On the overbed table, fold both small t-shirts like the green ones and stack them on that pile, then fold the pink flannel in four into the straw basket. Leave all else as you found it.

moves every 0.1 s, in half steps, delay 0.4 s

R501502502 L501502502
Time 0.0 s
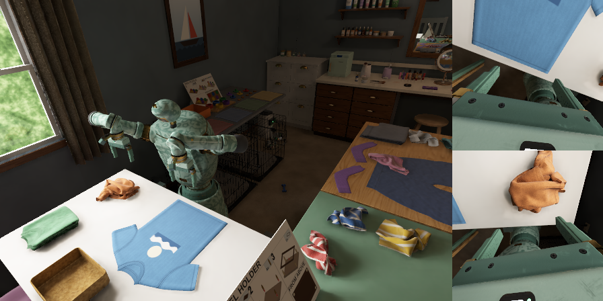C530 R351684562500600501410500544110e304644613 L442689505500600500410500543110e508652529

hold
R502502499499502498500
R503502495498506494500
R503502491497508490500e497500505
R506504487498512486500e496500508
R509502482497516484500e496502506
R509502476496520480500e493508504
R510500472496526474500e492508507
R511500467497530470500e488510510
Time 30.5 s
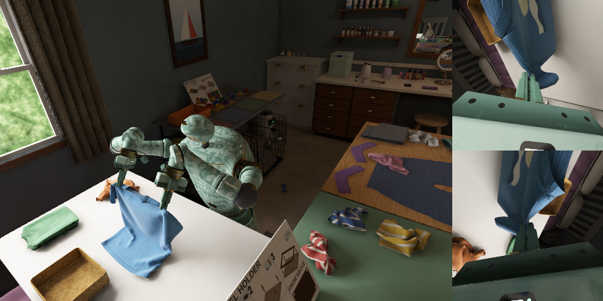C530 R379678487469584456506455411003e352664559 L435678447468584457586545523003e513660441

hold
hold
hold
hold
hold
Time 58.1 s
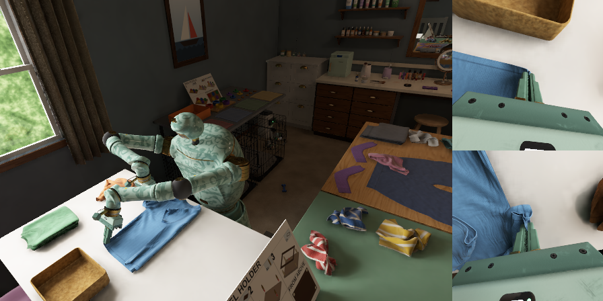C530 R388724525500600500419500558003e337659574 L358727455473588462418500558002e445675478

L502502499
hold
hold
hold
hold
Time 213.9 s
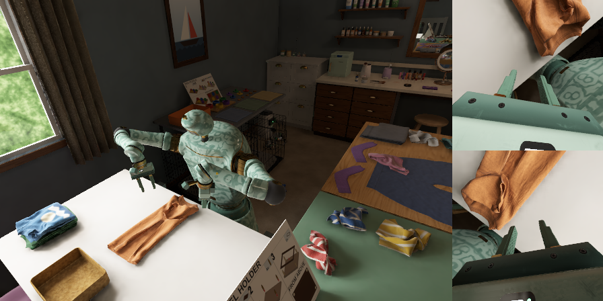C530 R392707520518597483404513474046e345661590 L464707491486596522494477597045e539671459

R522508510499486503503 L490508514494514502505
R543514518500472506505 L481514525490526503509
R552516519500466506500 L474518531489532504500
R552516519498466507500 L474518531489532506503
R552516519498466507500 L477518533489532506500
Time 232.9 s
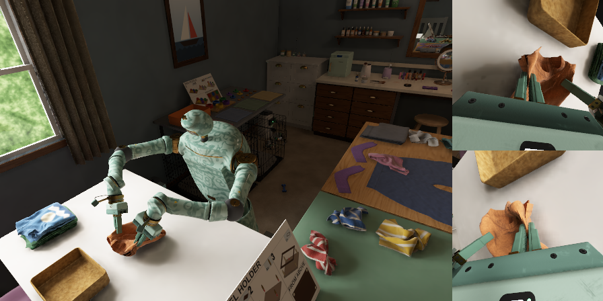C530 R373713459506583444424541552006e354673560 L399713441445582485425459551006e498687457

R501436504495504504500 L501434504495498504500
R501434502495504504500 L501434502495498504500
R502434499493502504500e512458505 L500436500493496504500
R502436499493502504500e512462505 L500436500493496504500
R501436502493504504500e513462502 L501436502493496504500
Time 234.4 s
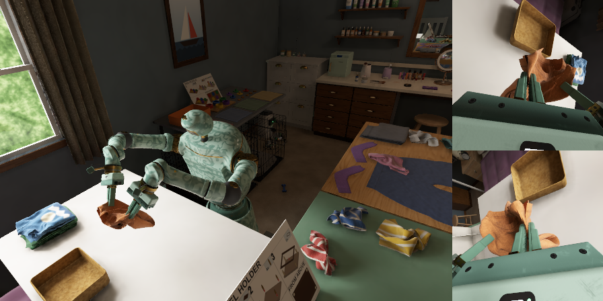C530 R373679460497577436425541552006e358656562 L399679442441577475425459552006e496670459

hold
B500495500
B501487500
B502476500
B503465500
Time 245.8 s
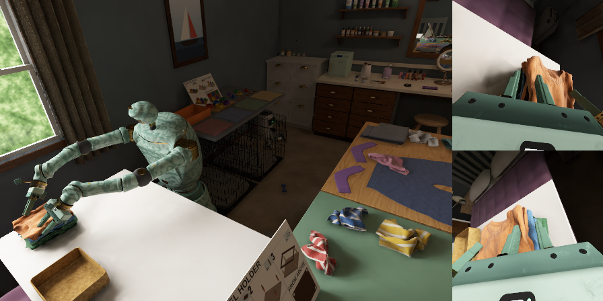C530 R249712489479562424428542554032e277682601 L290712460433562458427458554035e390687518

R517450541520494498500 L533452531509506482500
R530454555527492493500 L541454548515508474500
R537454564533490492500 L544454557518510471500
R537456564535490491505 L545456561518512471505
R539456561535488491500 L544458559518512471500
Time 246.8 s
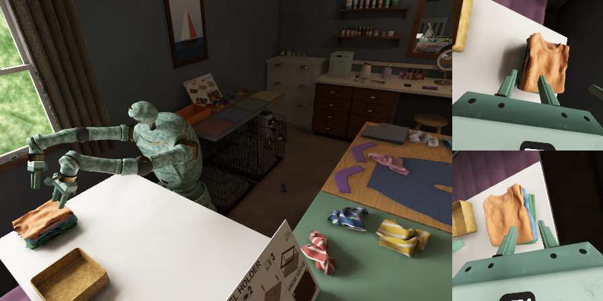C530 R260687513494588453422526558044e278662605 L308687478457588481423474558044e392666518

R506500504 L507498502500498500500
R515500514503496501500 L536494501499486498500
R524502524505490503503 L568494497498472494503
R533502529507488502500 L585494496498466492500
R533500531507488502500 L585492498496464493500
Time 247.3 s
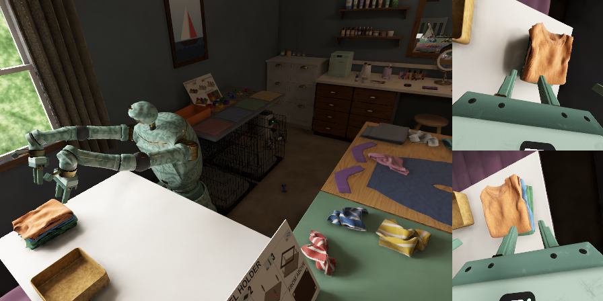C530 R261686514496590456422525558044e278661605 L310685479460590483422476558044e391665520

R531502532507488502500e493484523 L585490498496464493500
R531502530506488500500e493488523 L587492497498464492500
R533500529506488500500 L587490497498464492500
R533502529507488502503 L585492498498464492503
R531502530505488503500 L585490496498464492500
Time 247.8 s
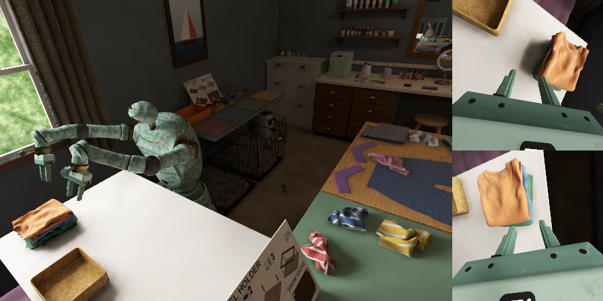C530 R269686521498592461416520551047e275659611 L330683478471591469407482533047e409664509

R531502530505488503500 L584490498498464492500
R531502532506490500500 L576492503499466492500
R531504532506492500500 L571496505501466491500
R531506532504492501500 L567498506501466491500
R531506532504492501503 L566496508501466491503
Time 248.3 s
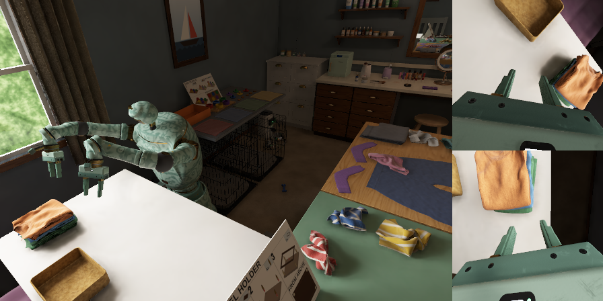C530 R277686529500594465411516542050e273658616 L352680477488591460401488502050e425657507

R532504534504492501500 L564496509503466491500
R532504534504490501500 L565496506503466491500
R531506532506490500500 L565498506501468491500e531456526
R531506530506492500500 L564498509502468493500e531452530
R531506532504492501500 L564496509502466493500
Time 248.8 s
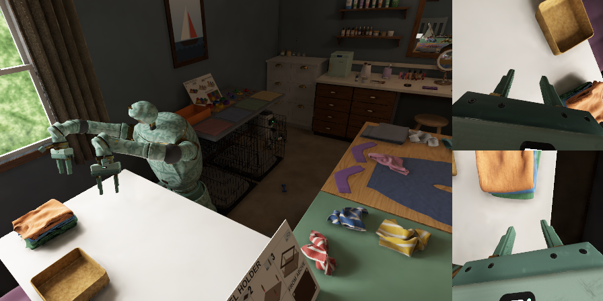C530 R286687537502595469408514536053e271657621 L369678478508591460404496472053e434648510

R532504534504492501503 L563496507501466491503
R529504533504492501500 L563498507501468491500
R528506529504492501500 L561498508502470493500
R519504519 L539498504503480495500
R507502508502498499500 L513500502
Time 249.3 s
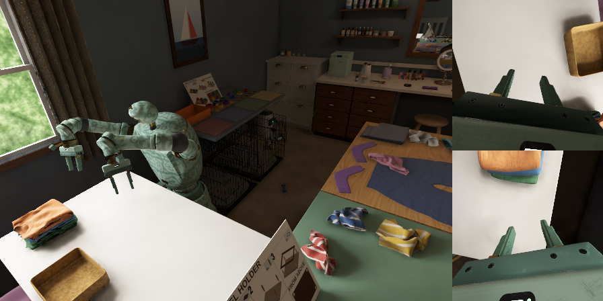C530 R294687545504596473405512529056e270656626 L386677480526591466417503444056e442638516

hold
hold
hold
B497505502
B493514506
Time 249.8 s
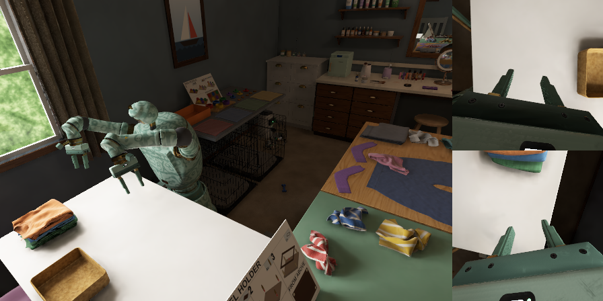C530 R298688549505597476404511526056e270655627 L394677481533590472426507433056e445635519

B488525511
R508498499501500502500 B484533515
L506502500 B480540518
B478544520
B476547521
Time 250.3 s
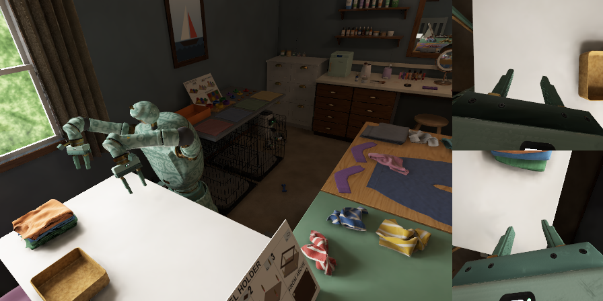C530 R305688547505597476404511524056e276655624 L403677480534590472427507432056e453635518

B476548521
B477546520
B480541518
B483534515
B487525511
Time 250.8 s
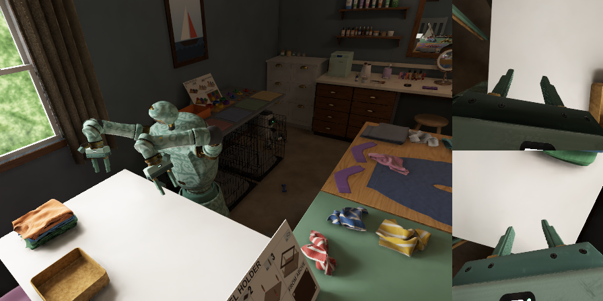C530 R339688536506597477402511517056e304655611 L441677476536590475432507427056e488635519

B492516507
B497507504
R496504501 B500505507
B502510516
B503518528
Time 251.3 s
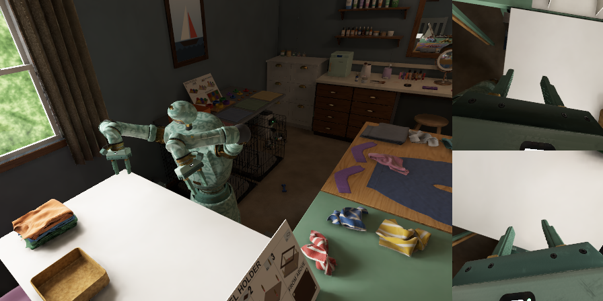C530 R363688530507597477401510512056e324655603 L469677476537590477436506423056e512635520

B504526539
B505532548
B506538556
B506542565
B505546571
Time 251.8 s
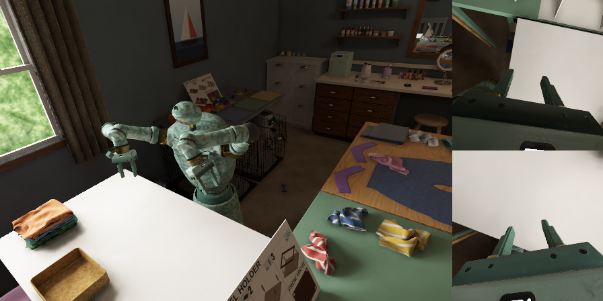C530 R377688519510597478401511504056e333655589 L486677473539590480442507419056e527635521

B505550576
B506552578
B507553580
B506553580
B506552578
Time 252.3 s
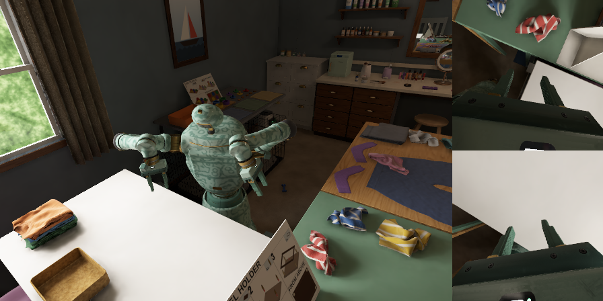C530 R428688490515597481403511480056e369655548 L545677472543590490464507407056e573635529

B506549575
B506546570
B505542563
B505536555
B504530546
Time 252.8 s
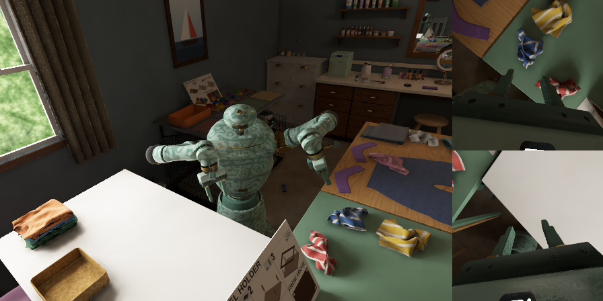C530 R496688474519597486412510453056e423655512 L614677490543590502492507401056e624635552

B504524536
B503517525
B502509514
hold
hold
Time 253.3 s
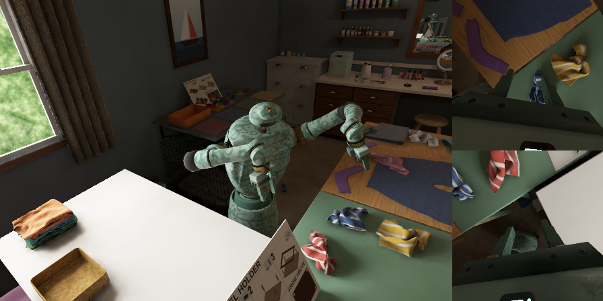C530 R543688475522597490423510437056e463655497 L655677513542590511511507401056e653635576

hold
hold
hold
hold
hold
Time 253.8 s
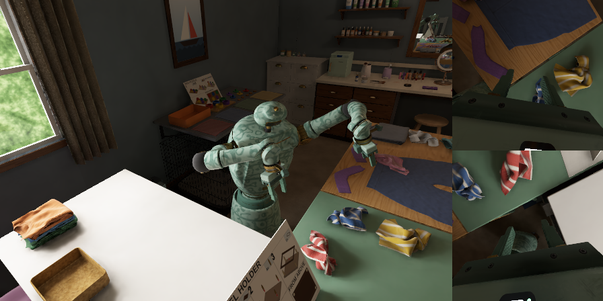C530 R548688475522597490425511435056e468655496 L659677516542590512514507401056e656635579

B500502502
B502507509
B505515521
B507524533
B509532543
B511540553
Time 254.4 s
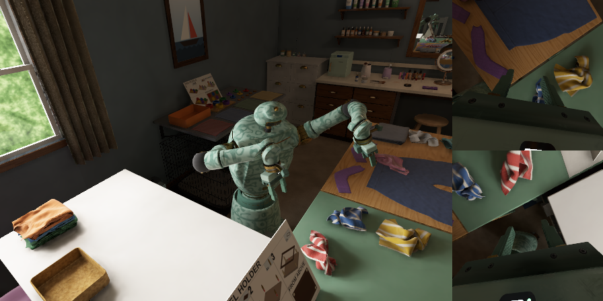C530 R549688475522597490425511435056e471655496 L660677517542590512514507401056e658635581

B512546562
B513551569
B513555574
B514558577
B514560579
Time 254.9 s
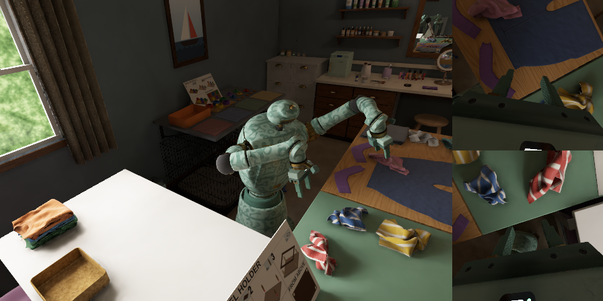C530 R587688481524597494436511424056e511655489 L690676539540590518529507404056e681635605

B515560580
B514559578
B514556575
B513552569
B512546562
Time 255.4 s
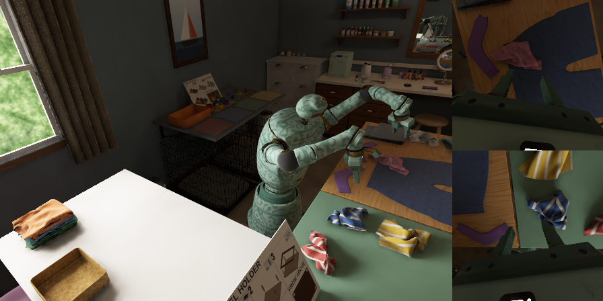C530 R654688507524597501459511409056e580655494 L738677592533590529554507416056e710635653

B510540553
B509533544
B507525533
B505516522
B502507511
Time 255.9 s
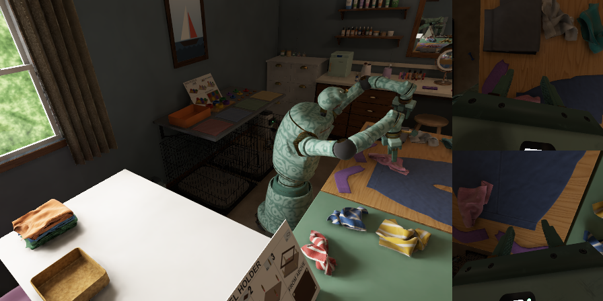C530 R707688547523597506484510402056e636655514 L766677650525590536574507433056e724635700

hold
hold
hold
hold
hold
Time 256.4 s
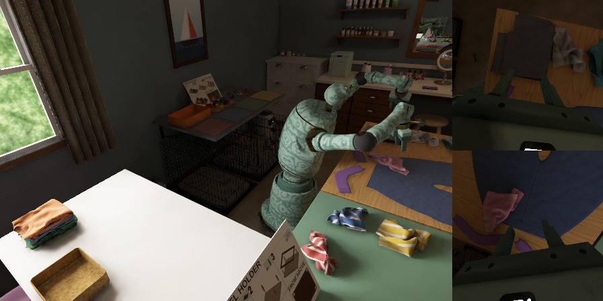C530 R723688564522597508493510401056e651655522 L772677672521590538580507440056e725635714

hold
R494504506501496502500 L486508483494514502500
R489508512501492502500 L475516468489528506500
R487508513503490501500 L469518464487532506500
R489508512503490503497 L469516462485532507497
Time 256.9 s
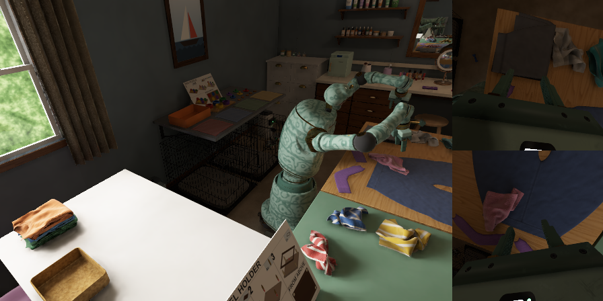C530 R722688564523597509493511401056e651655522 L772677672521590538580507440056e725635714

R487508513503490503500 L469518462485532507500
R488510514501490504500 L469518464485532507500
R487508513501490504500 L469518464485532507500
R489508512501490504500 L469518462485532507500e516528510
R489508512503490503500 L469520462487534506500e518530505
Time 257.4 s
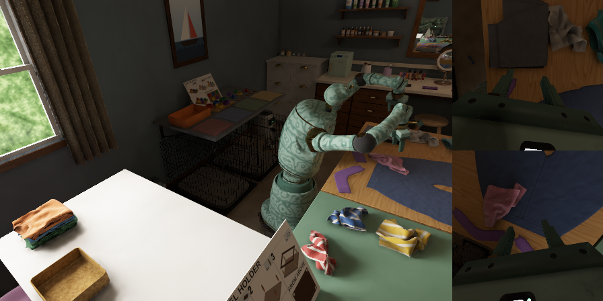C530 R720690566520597512500512401053e651656522 L765680663525594523562503422053e727640718

R488510514503490503500 L471520463487534506500
R490512514503492501500 L470520465490532509500
R494514513503494501497 L467522471493532511497
R495514510503496501500 L467526471495534510500
R495514512503496501500 L468526472495534510500
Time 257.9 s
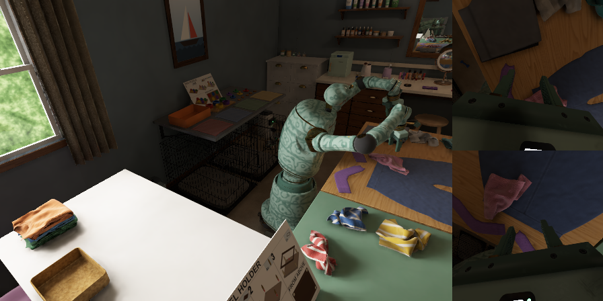C530 R717691570516598515509514401053e651657521 L757685653523597504535495407053e732648720

R495516512503494501500 L468526472495534510500
R495516512 L468524472495534510500
R495516512501496502500 L468524472495534510500
R494514513503496501500 L466524473495534510500
R494514513503496501500 L468526472497534509500
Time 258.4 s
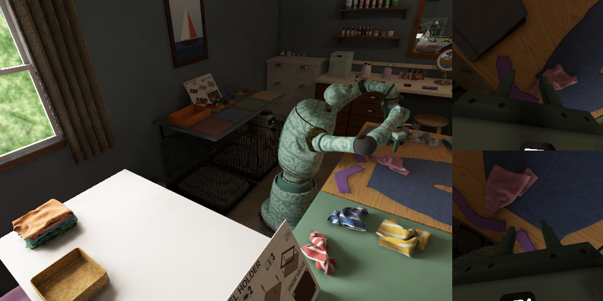C530 R716695573514597518514516402050e652659521 L749691645514599492506491401050e735654719

R495516512503496501497 L468526472497534509497
R495516512503494501497 L468524472495532512500
R495514512 L471522474495530510500
R496508508501498502500 L480514483496520506500
hold
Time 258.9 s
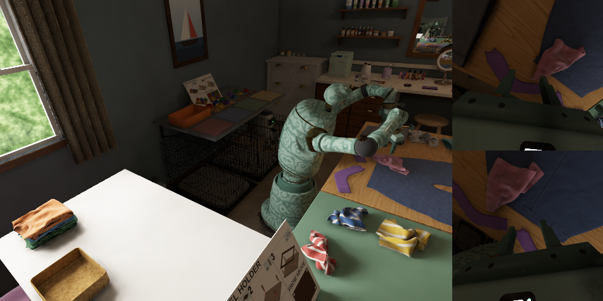C530 R714698576511597520517518403050e654661521 L741697637501599486476487404050e739660715

L498502501
hold
hold
hold
R515512500498512501500
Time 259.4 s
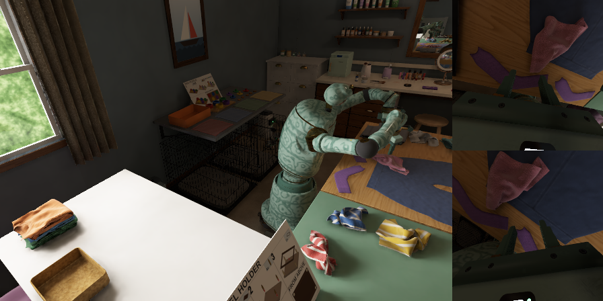C530 R714700578510597522520520404047e654662521 L736700633493598484460482410047e741664712

R531524498496526501500
R539528498496534501500
R539528496496534501500
R539526496496534501500
R539526496494534502497
R539526496495534504500
R539526496496532501500
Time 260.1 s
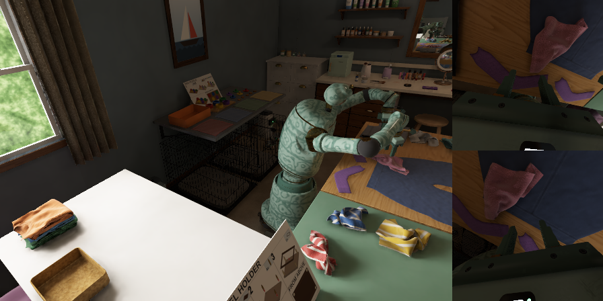C530 R721705577512598518501518402047e659662524 L736700633493598484460482410047e741664712

R537526497496532501500
R537528499494534502500
R536532501495532504500
R533536506494532506497
R532540507494532506500
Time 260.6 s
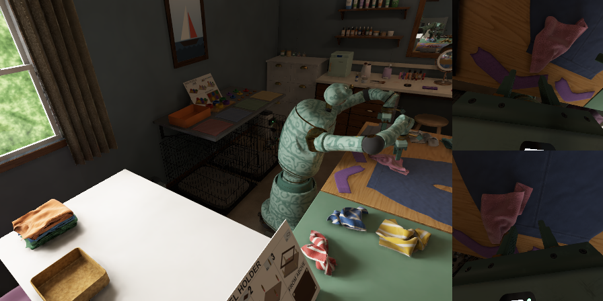C530 R731712576513599510471513405044e666662530 L736700633493598484460482410047e741664712

R532540509492534507500
R532540507492532509500
R530536507494530508500
R518522505497518503500
hold
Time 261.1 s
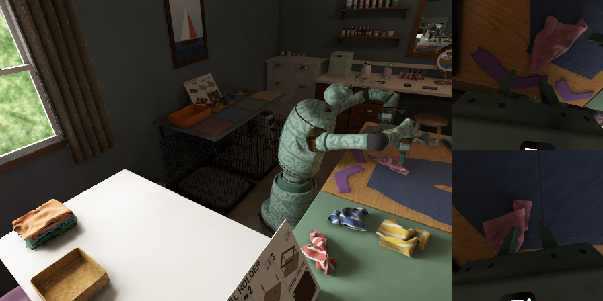C530 R741721577509600501443506418041e676663539 L736700633493598484460482410047e741664712

hold
R498502501
R499504503500500500500
R495518504
R494534506
